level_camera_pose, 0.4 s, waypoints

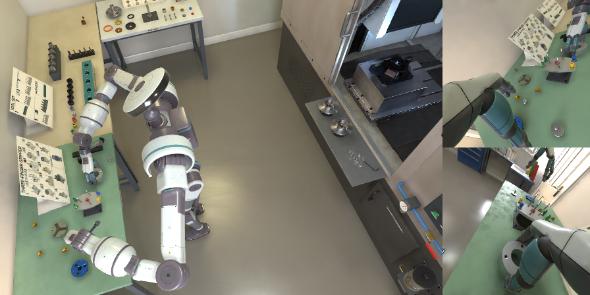R -881 1777 948, 0 100 -1, 1 -1 -100, 88, tips 22 8 154, 30 119 157, 6 113 155. L -780 1610 466, -1 100 0, 95 1 -31, 119, tips 21 14 152, 30 -130 154, 6 -130 154. Base. Camera 1805, -4 84 53, 100 5 0
R280944487500600499501499400088t500500500i500500500m500500500 L305903366499600500595501469119t500500500i500500500m500500500 B500500500

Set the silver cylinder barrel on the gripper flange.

R280931487500600499502499400073t499514500i500498500m501490500 L305902366499600500595501469119
